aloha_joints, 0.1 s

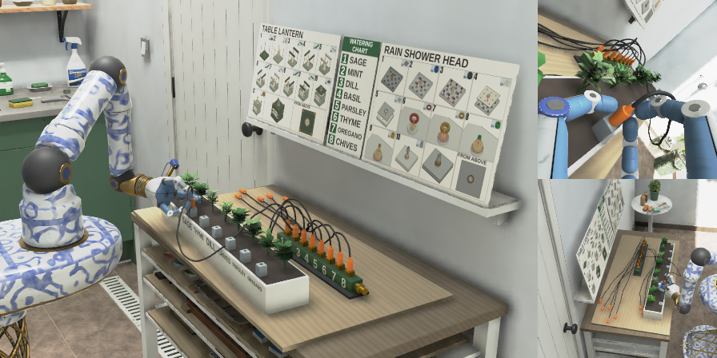R joints -38 52 5 121 104 -91 69, 442 25 979, 46 -89 -8, -85 -46 26, 18, tips 0 -21 134, 12 11 132, -10 10 131. Torso joints 576. Base. Camera -329 -1586 1623, 50 81 -31, 85 -53 0
[-0.662, 0.906, 0.091, 2.112, 1.812, -1.591, 1.206, 0.13, 0.000, -0.021, 0.134, 0.012, 0.011, 0.132, -0.010, 0.010, 0.131, 0.576, 0.000, 0.000, 0.000]

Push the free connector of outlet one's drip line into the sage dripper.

[-0.678, 0.887, 0.104, 2.110, 1.835, -1.607, 1.190, 0.22, 0.000, -0.023, 0.133, 0.020, 0.013, 0.132, -0.020, 0.012, 0.132, 0.576, 0.000, 0.000, 0.000]
